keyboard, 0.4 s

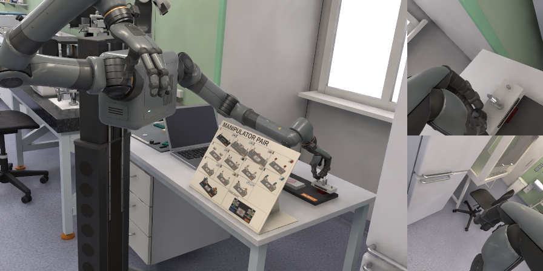R -121 184 903, 0 100 1, 82 0 -58, 96, tips 17 -13 122, 29 106 123, 6 107 125, -18 107 121. L 513 633 1537, -1 100 1, -94 0 -33, 13, tips 17 -31 123, 25 -61 125, 6 -61 125, -14 -42 56. Base. Camera 715, 2 31 95, 100 -7 0

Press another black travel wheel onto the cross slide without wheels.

L> d1 f1 x13
